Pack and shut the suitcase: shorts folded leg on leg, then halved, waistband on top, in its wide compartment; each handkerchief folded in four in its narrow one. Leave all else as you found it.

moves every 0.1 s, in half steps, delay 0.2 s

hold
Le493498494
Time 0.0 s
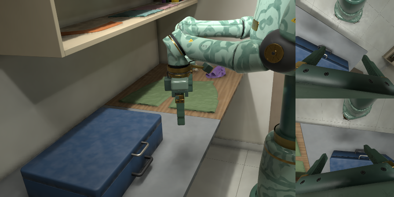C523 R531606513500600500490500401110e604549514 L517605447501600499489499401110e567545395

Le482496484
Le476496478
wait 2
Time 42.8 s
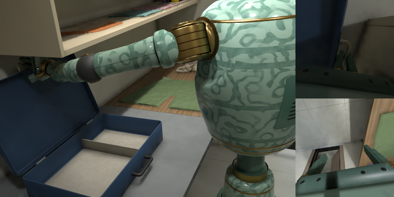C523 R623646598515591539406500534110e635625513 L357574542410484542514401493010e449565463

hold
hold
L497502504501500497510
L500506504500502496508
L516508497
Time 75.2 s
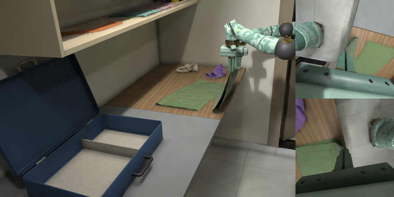C523 R637655710500600500591500458003e710600707 L598628608500600500409500542003e641587551

hold
hold
hold
hold
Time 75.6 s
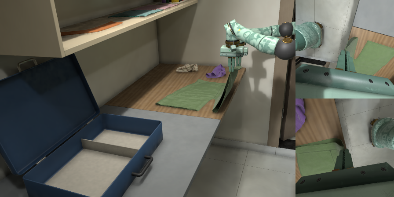C523 R637655710500600500591500458003e710600707 L598628608500600500409500542003e641587551

L502498499
R504498498 L504498498 B501500500
R505498497 L505498497 B502500500
R508498498 L507498497 B503500500
R508500498 L509500496 B504500500
R512500497 L511498495 B505500500
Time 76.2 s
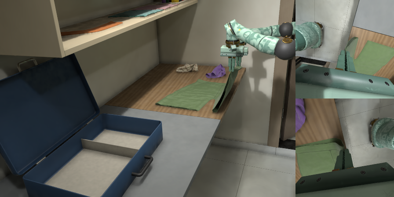C523 R637655710500600500591500458003e710600709 L598627608500600500409500542003e640587550

R513498494 L513498494 B506500500
R514498493 L514498493 B507500500
R516500492 L516498492 B509500500
R519500493 L519498493 B509500500
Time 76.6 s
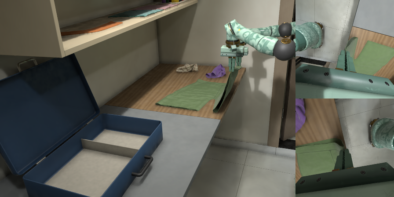C523 R638655710500600500591500458003e710601712 L598627608499600500409499542003e638588548

R518498491 L519498493 B510500500
R521498492 L522498490 B511500500
R523498489 L523498489 B512500500
R523500489 L523500489e502508481 B512500500
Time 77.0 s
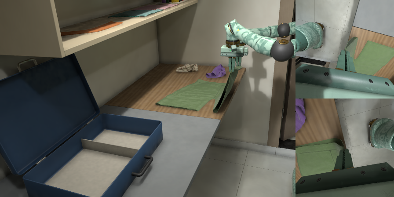C523 R637655710500600500591501458003e710603717 L599627608499600500409499542003e634588546

R525498488 L525498488 B513500500
R526498490 L525498488 B514500500
R528498489 L527498487 B514500499
R530500488 L529500486 B515500499
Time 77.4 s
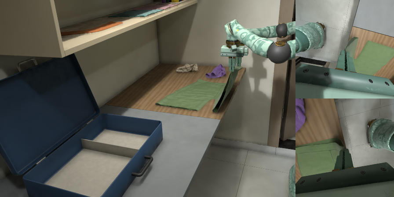C523 R637655710499600500591501458003e709604723 L598627608499600500409499542003e629589544

R532498487 L532500487 B515500500
R532498487 L532498487 B516500500
R532500487 L531498485 B516500500
R531500485 L531498485 B517500500
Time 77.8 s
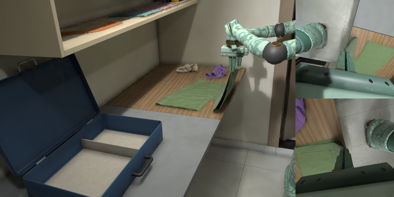C523 R638655710499600500591501458003e709604729 L599628608499600500409499542003e624588542

R531498485 L533500486 B517500500
R533498486 L533500485 B517500500
R533498486 L533498485 B517500500
R535498486 L535498486 B518500500
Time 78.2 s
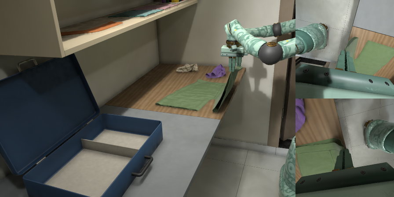C523 R638655710499600500591501458003e707604735 L599628608499600500409499542003e619588540

R533500486 L533498486 B518500500
R533500486 L533498485 B518500500
R533498485 L533498485 B517500500
R533498486 L533498485 B517500499
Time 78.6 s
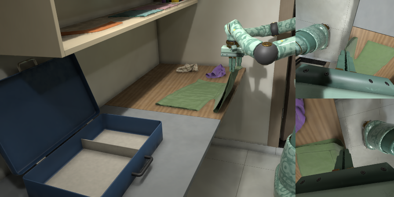C523 R638655710499600500591501458003e704604740 L599627608499600500409499542003e613587538

R532498487 L533498486 B517500499
R532500487 L533498486 B517500500
R531500485499500498500 L532500487 B516500500
R531498485 L529500486 B516500500
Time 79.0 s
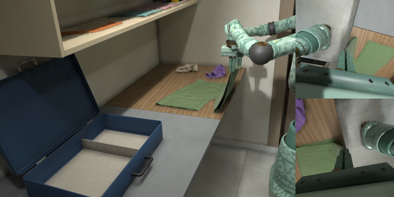C523 R638655710499600500591501458003e702604745 L599627608499600500409499542003e608586537

R530498488 L529498486 B515500500
R528500489 L527498487 B515500500
R528500489 L527498487e506504490 B514500500
R525498488 L525498488 B513500500
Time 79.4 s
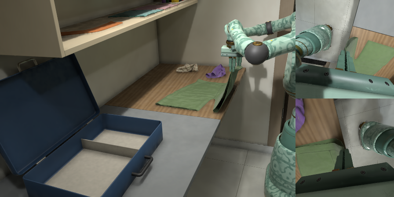C523 R638655710500600500591500458003e699603750 L599627608499600500409499542003e603585537

R525498488 L525498488 B513500500
R524498491 L525500488 B512500500
R521500492 L523500492 B511500500
R520498491 L521498492 B511500500
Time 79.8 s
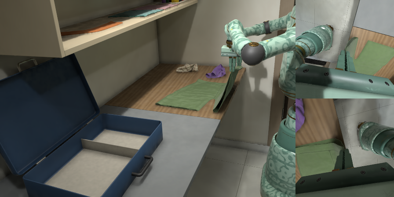C523 R638655710500600500591500458003e697603753 L599627608499600500409499542003e599586536

R520498491 L520498491 B510500500
R517500494 L516500492499500498500 B509500500
R515500495 L514500493 B508500500
R514498493 L514498493 B507500500
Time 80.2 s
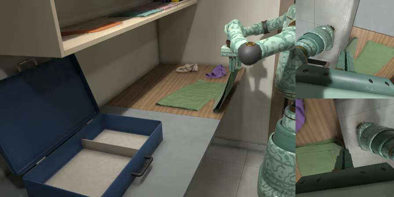C523 R638655710500600500591500458003e695602755 L599628608500600500409500542003e596585537

R511498495 L511498495 B506500500
R509498496 L509498496 B505500499
R508500498 L507498497 B504500499
R508500498 L507498497
